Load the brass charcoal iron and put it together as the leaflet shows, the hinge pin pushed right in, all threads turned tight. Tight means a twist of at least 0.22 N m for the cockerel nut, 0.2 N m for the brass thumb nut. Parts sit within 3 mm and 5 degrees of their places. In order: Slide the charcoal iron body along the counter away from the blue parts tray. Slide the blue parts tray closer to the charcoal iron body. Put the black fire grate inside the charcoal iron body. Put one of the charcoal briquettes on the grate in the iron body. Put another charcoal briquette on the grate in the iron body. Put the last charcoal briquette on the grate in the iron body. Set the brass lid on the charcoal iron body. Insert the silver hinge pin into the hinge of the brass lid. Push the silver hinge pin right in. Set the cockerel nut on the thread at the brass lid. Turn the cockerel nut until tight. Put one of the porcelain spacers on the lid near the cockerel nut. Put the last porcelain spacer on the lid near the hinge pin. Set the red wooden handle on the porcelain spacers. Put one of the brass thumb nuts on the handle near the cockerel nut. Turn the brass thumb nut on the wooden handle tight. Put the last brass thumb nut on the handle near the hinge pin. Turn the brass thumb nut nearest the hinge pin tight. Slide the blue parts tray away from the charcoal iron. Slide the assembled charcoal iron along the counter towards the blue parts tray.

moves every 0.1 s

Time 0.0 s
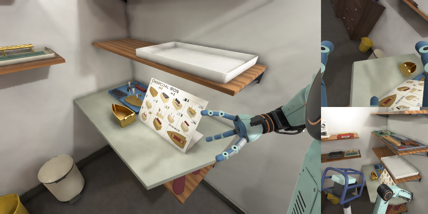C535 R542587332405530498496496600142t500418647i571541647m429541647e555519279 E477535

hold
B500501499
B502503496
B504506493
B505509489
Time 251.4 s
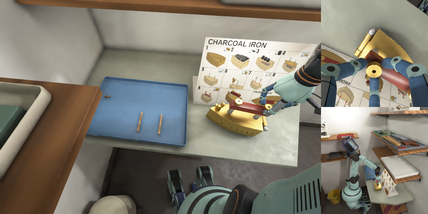C559 R598610315500600499400500505031t500476646i520512647m480512647e552506255 E493559

R500500500500445500500
R500500500500449500500i495497500m504497500
R500500500500468500500t500504501i495497500m504497500
R500500500500489500500t500501500i499499499m501499499
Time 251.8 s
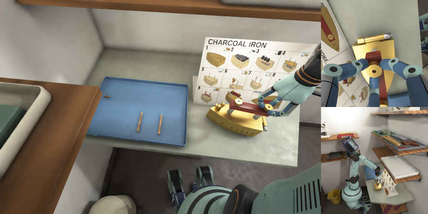C559 R598610315500600499420499440024t500479647i516510647m483509647e551506255 E493559

Rt500504498i495497497m506498497
Rt500507496i491494495m510496495
R500500500500505500500t500509496i489493494m512495494
R500500500500524500500
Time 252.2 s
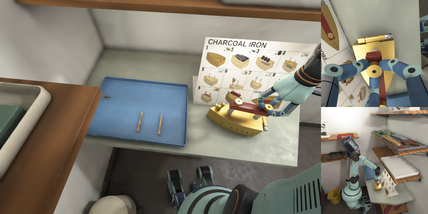C559 R598610315500600499419499441022t500480646i515509646m484509646e552506255 E493559

R500500500500543500500m511495495
R500499500500552500500
R500499500500554500500
R500500500500555500500m510494495
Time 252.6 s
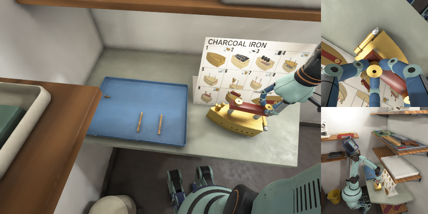C559 R598610315500600499400500500021t500481646i516509646m484510646e552506255 E493559

R500500500500554500500
R500499500500555500500
R500499500500554500500
R500499499500555500500
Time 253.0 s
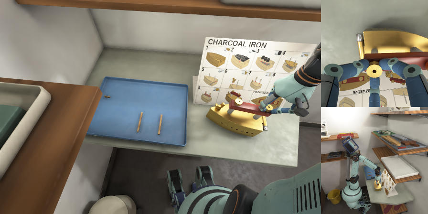C559 R598610315500600499440501580021t500481646i516509646m484509646e552506255 E493559

R500499499500555500500
R500500500500554500500
R500499500500555500500
R500499500500554500500i488495494m509493495
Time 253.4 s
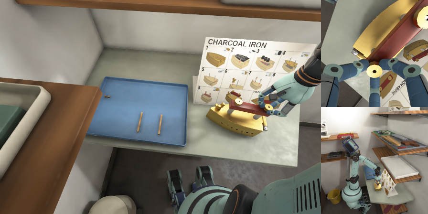C559 R598610315500600499519501598021t500481646i516509646m484510646e552506255 E493559

R500499500500553500500
R500499500500554500500
R500499499500555500500
R500499499500554500500
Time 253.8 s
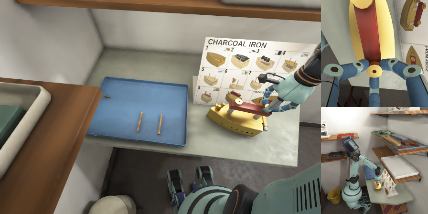C559 R598610315500600499579501561021t500481646i516509646m484509646e552506255 E493559

R500499500500554500500
R500499500500554500500
R500499500500555499500
R500499499500554499500
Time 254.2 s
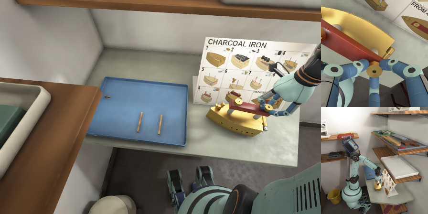C559 R598610315500600499596500473021t500481646i516509646m484509646e552506255 E493559

R500499499501554500500
R500499500501555500500
R499499500500555500500
R499499500500554500500
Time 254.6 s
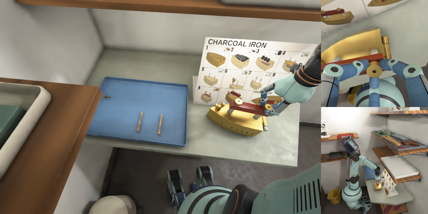C559 R598610315500600500554500416021t500481646i516509646m484509646e552506255 E493559

R500499500500555500500t500506497i491496496m507496496
R500499500500555500500t500502499i497499499m503499499
R500499500500547500500t500499500i501501500m499500500
R500499500500509500500t500497500i503502500m497501500
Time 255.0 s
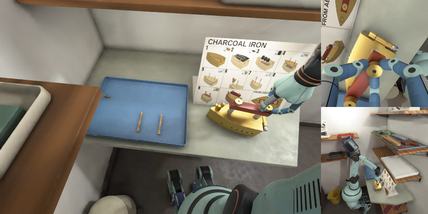C559 R598610315500600499476499403022t500480646i516509647m484510646e552506255 E493559

R500499500500467500500t500497500
R500500500500449500500
R500500500500446500500
R500500499500446500500i501501500m499501500
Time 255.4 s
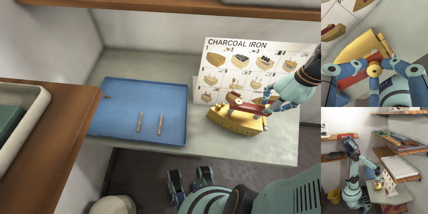C559 R598610315500600499532500405028t500477646i519511647m481510646e552506255 E493559

R500500500500446500500i501501500
R500500500500445500500
R500500500500446500500i501500500
R500500500500445500500
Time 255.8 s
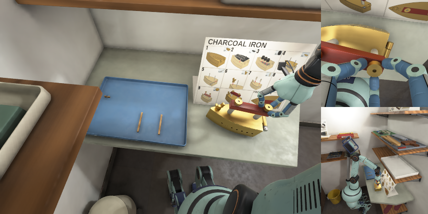C559 R598610315500600500591500459030t500477646i520512647m480511646e551506255 E493559

R500500500500446500500
R500500500500446500500
R500500500500445500500
R500500500500446500500
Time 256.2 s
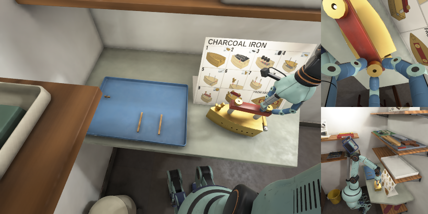C559 R598610315500600500595501531030t500477646i520512647m480511646e551506255 E493559

R500500500500447500500
R500500500500445500500
R500500500500445500500
R500500500500446499500
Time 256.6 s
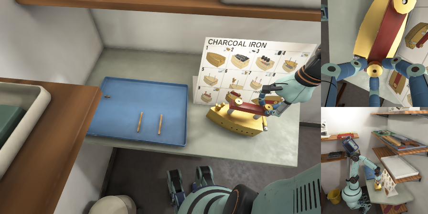C559 R598610315499600500532501595030t500477646i520512647m480511646e552506255 E493559

R500500500500446499500
R500500500499446500500
R500500500499446500500
R500500500500446500500
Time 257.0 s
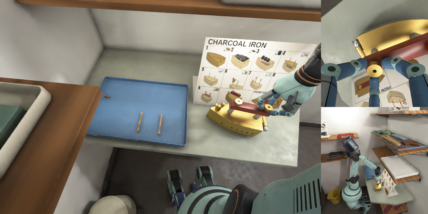C559 R598610315500600499453501588030t500477646i520512647m480511646e551506255 E493559

R500500500500445500500
R500500500500445500500
R500500500500446500500
R500500500500446500500
